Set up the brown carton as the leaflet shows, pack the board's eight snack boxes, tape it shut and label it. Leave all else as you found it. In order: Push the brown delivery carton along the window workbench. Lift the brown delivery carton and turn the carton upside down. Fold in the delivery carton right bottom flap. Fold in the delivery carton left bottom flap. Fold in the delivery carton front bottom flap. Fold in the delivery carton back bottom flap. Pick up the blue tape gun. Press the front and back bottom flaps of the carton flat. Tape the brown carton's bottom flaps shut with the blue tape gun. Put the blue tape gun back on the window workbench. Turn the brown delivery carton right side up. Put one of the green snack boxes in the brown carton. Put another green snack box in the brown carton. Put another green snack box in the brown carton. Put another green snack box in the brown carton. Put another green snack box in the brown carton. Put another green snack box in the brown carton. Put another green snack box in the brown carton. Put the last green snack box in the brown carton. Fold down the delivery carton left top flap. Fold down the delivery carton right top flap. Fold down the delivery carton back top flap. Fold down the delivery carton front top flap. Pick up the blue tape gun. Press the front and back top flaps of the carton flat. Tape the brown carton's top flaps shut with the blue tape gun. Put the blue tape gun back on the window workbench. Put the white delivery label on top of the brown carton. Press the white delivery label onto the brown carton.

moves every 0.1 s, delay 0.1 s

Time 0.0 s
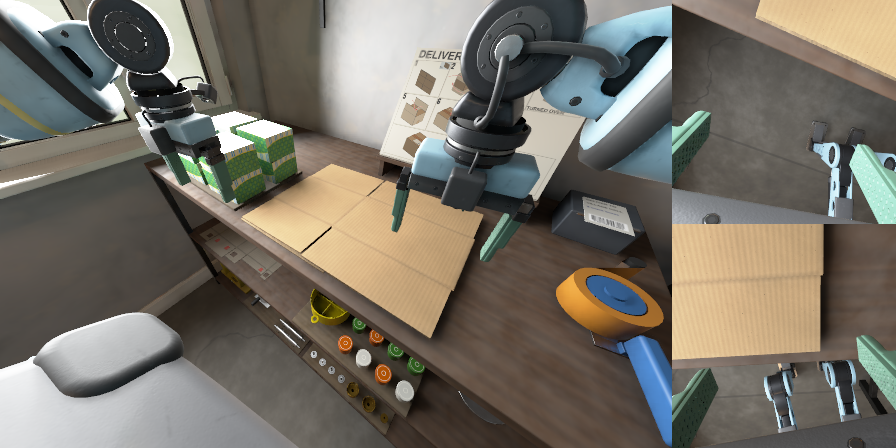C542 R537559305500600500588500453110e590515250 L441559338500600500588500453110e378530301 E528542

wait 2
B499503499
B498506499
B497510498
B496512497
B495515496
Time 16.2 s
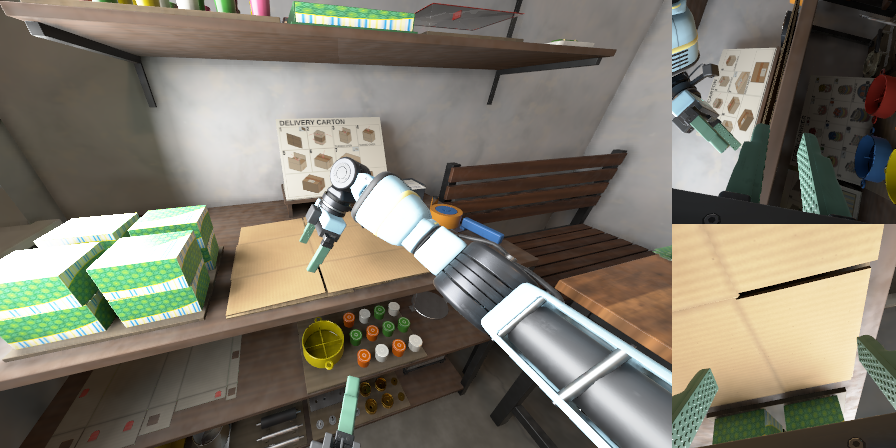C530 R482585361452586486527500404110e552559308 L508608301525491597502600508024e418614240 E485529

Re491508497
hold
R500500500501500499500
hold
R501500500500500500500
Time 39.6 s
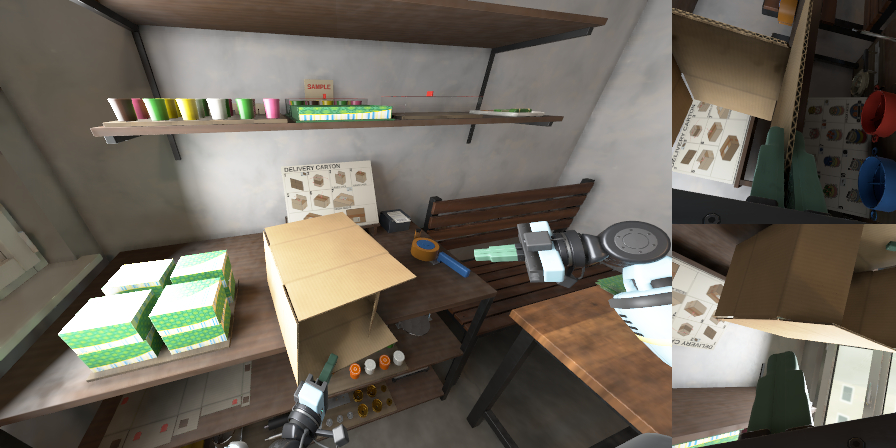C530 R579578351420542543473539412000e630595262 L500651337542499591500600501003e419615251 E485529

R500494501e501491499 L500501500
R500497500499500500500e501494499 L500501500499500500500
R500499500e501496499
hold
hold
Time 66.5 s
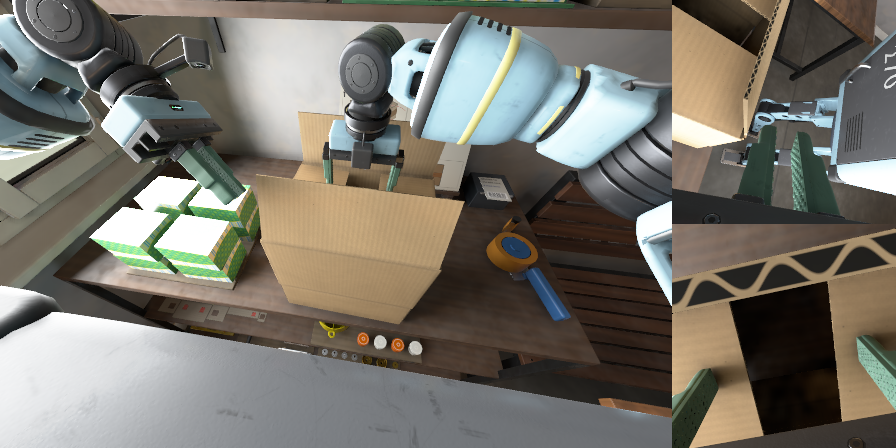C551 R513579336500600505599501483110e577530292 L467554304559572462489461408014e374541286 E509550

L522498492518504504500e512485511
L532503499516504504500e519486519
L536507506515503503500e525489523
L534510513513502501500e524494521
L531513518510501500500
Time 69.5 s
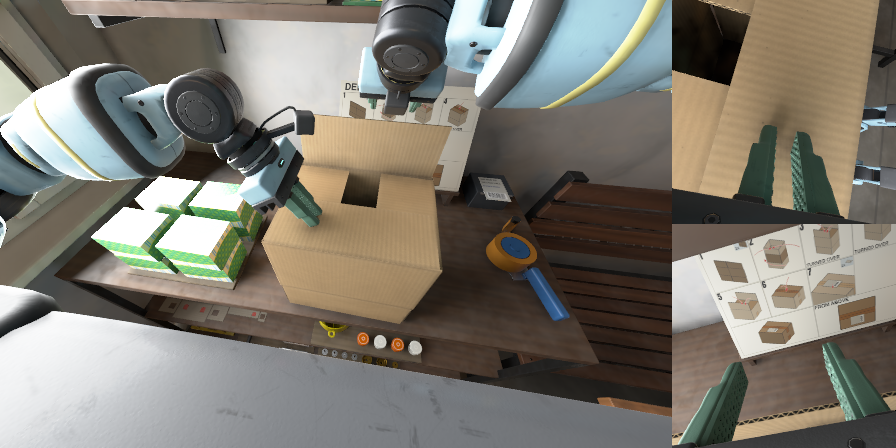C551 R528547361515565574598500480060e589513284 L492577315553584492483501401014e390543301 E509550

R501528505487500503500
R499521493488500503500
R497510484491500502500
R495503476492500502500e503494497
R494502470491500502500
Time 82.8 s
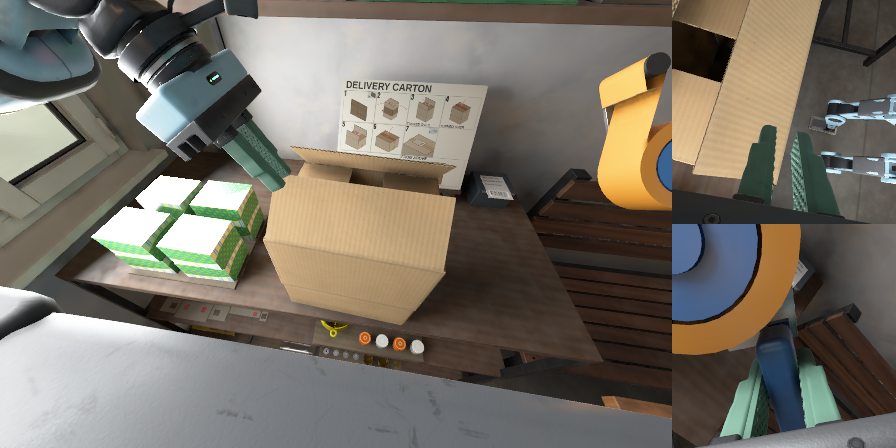C551 R626551302511571570559439553022e643561210 L484548306552585491483500401014e386530296 E509550

B485525497
B483529497
B481532497
R498498500 B480534496
B479536496
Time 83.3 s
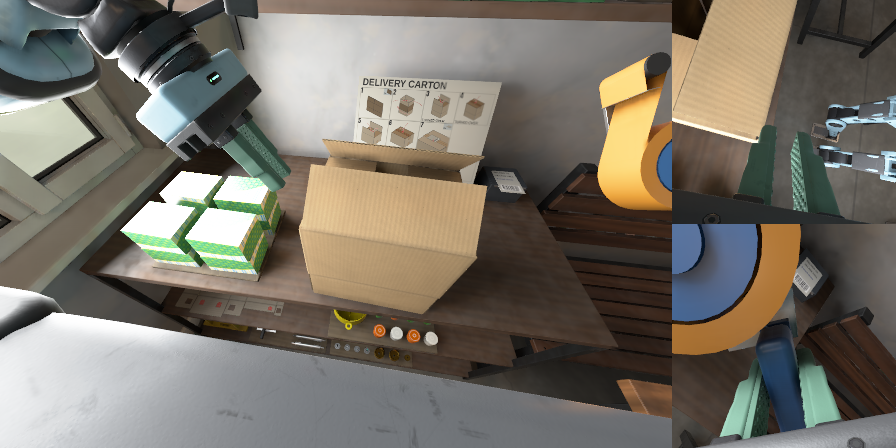C551 R627551302511571570559439553022e645561211 L484548306552585491483500401014e387530296 E509550

B478537496
B478537496
B479536496
B480534496
B481531497
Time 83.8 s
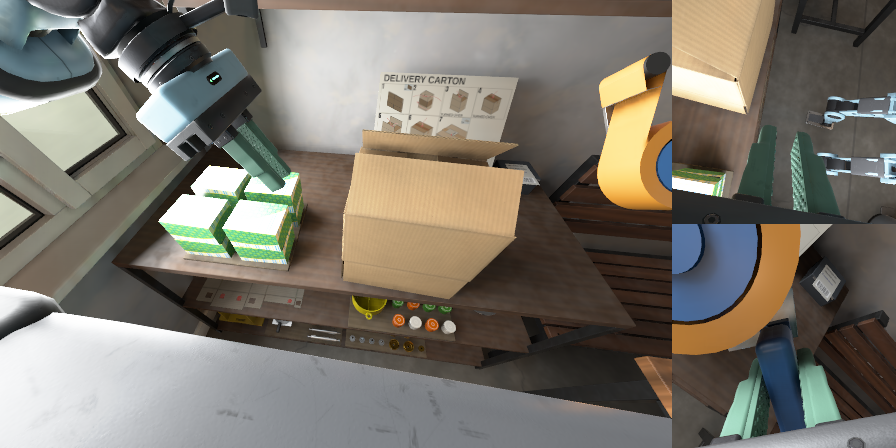C551 R627550302511571570559439552022e645561211 L484548306552585491483500401014e387530296 E509550

B483528497
B486524498
B488520498
B491515498
B494510499
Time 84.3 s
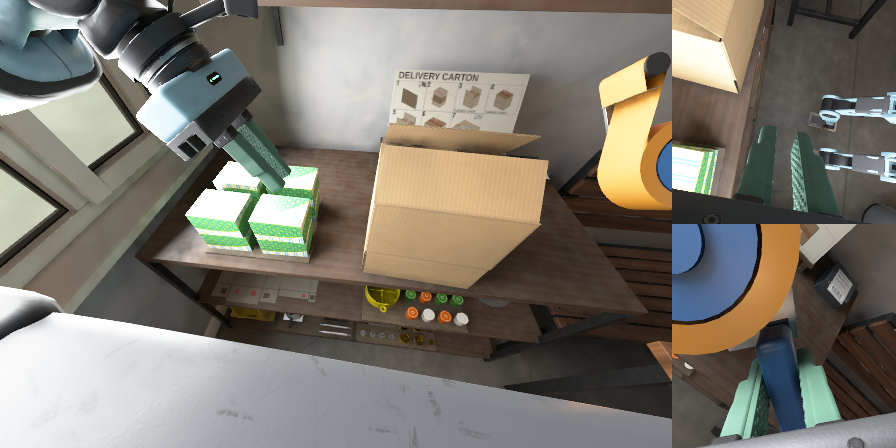C551 R627550302512571570559439552022e644561210 L484548306552585491483500401014e387530296 E509550

hold
hold
hold
hold
hold
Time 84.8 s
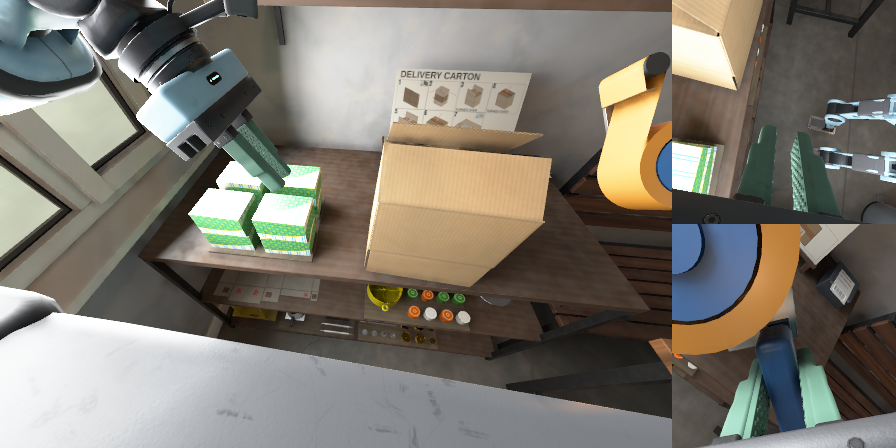C551 R626551302511571570559439553022e642561209 L484548306552585491483500401014e385530295 E509550

hold
E486493
E458480
E425464
E400452
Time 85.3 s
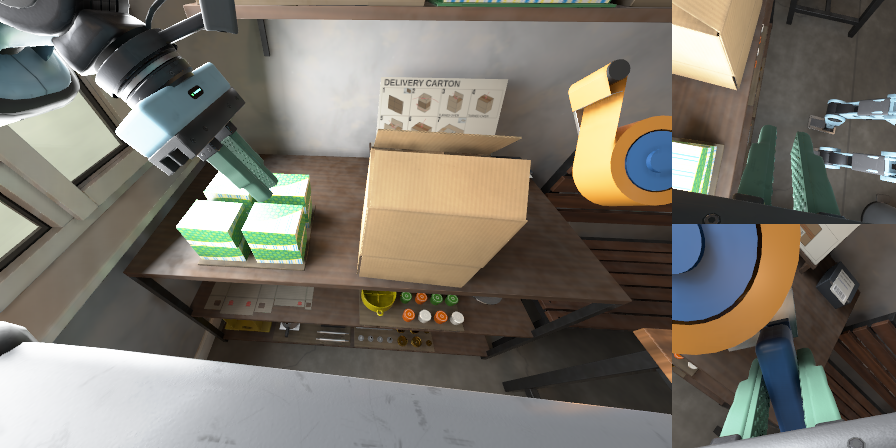C548 R619551313505571570554439558022e644562222 L477549303553585496493500400014e380531284 E503548

E393449
E407455
E439471
hold
hold
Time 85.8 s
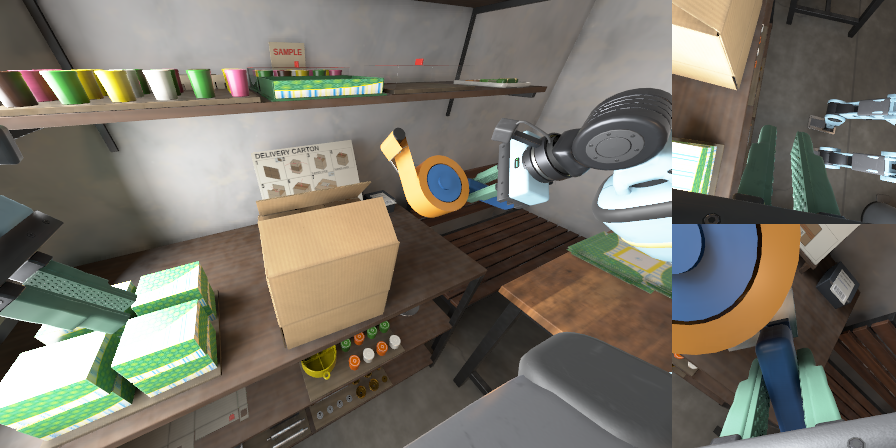C535 R568556356472571565522439576022e632567286 L446553283549585520539500408014e368536221 E476535

hold
hold
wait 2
R504493508507493496500 L511500524500500500540
R509486516515485491500 L522501548500500501540
R511485521518483490500 L528502559500501501540
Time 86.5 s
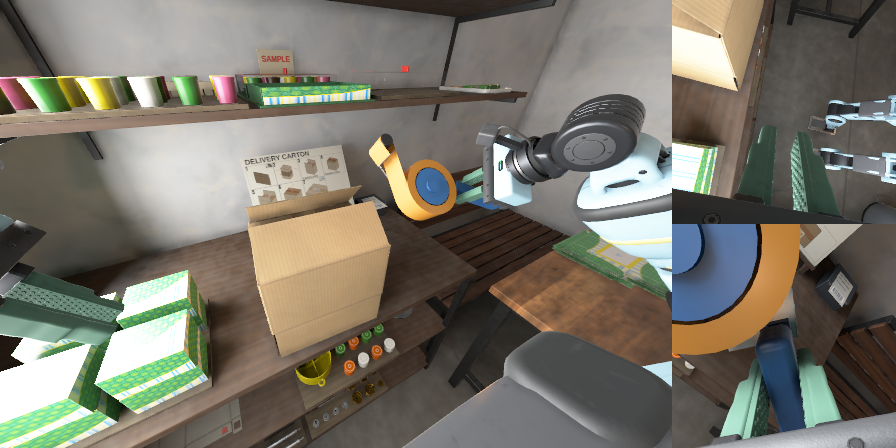C535 R566555359470569566515435575022e631568290 L446553285549585522541500409019e370536222 E475534

R511485521519484489500 L529501559500500501540e532493552
R510483519520485488500 L527501558500500501540e535491547
R509482518520486487500 L527500557501500501540e539493545
R509483519520487487500 L527500558501500501533e543493542
R509485520520488486500 L527501558
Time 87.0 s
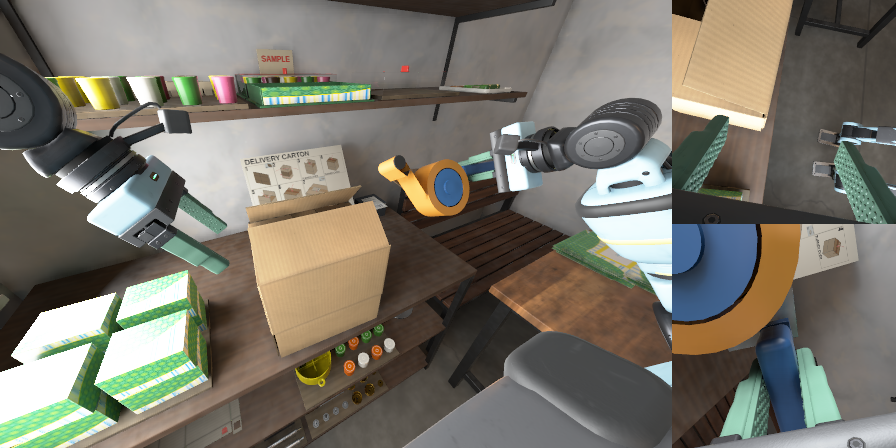C535 R572547370463552577477414546022e629574289 L461554316547586520540500408091e388532249 E475534

R508485519519490486500 L526500555
R507486518518492487500 L524501551501500501500
R505487516516493488500 L520501544
R503490514513495490500 L517501537
R502491513512496491500 L514501532500500500500
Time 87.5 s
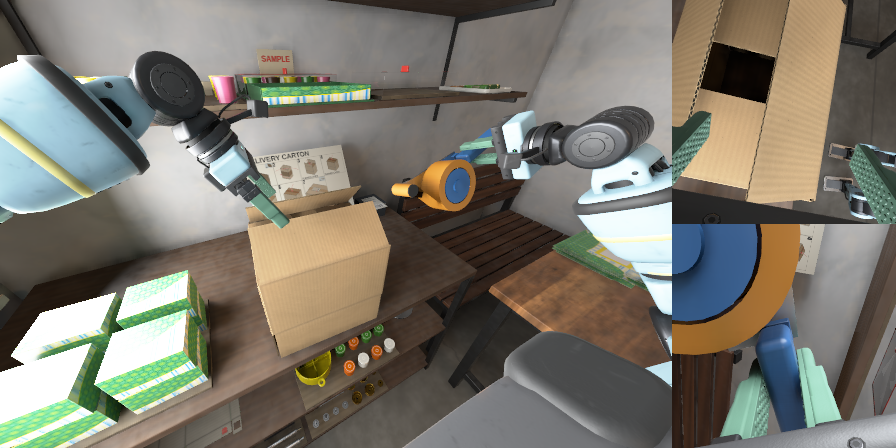C535 R576540380460534585448415510022e629576288 L474555344547586519539500408110e415531268 E475534

R500492514513496490500 L512506527
R497493518517495487500 L509521520
R492495519520496484500 L506535513
R487498518520497482500 L502541507e495519503
R482500515520498482500 L499539502
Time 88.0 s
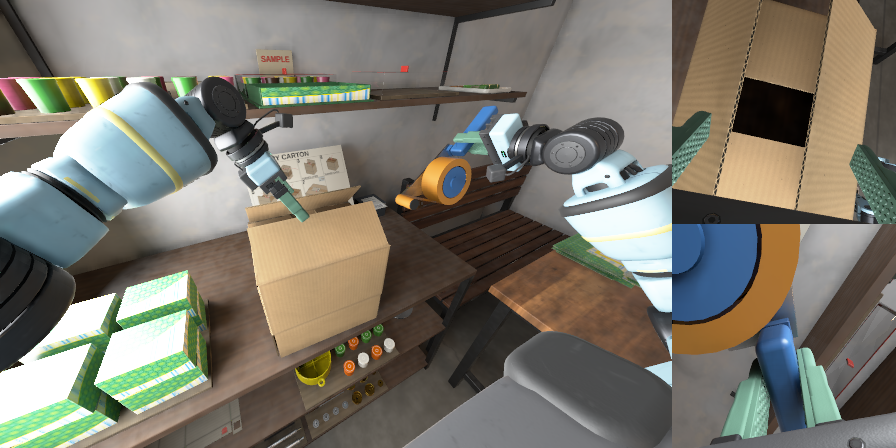C535 R575537389460518590429431482022e628575289 L480564356547586519539499408110e433534274 E475534

R481502513520499482500e495505505 L498534500
R480509510516500488500e490516506 L500531499
R480520503506500502500e483531504 L500527500500500501500
R482524497498500511500e481536501 L500522501
R490514497497500509500e487522500 L500514500
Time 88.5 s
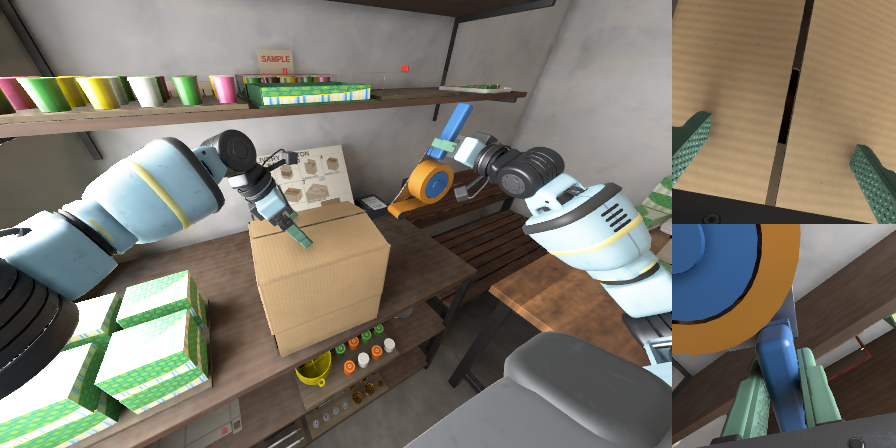C535 R565541395461500592417457465022e624581291 L480580357546586520539501408109e428542274 E475534

Re496506500
hold
hold
R500500501500500500500
hold
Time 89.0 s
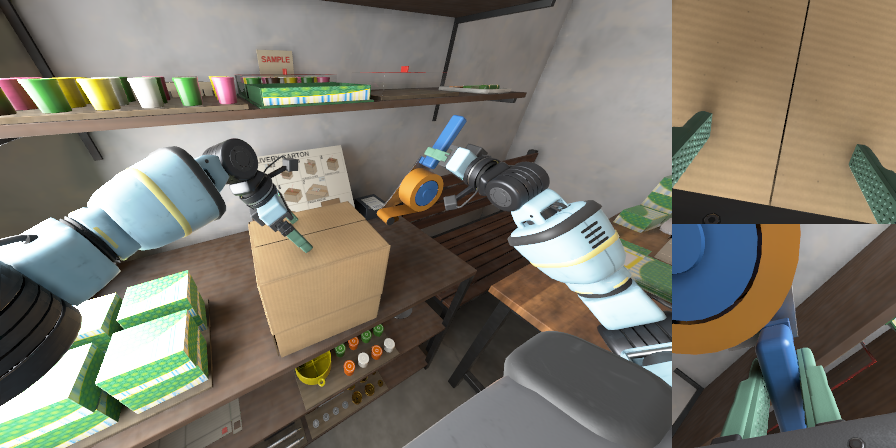C535 R563545395461500592420450466022e621587291 L480582357547586520539500408109e428544274 E475534

Le502507501
R500499500500500500500 Le503514502
Le504517502
Le505517502
Le507517502
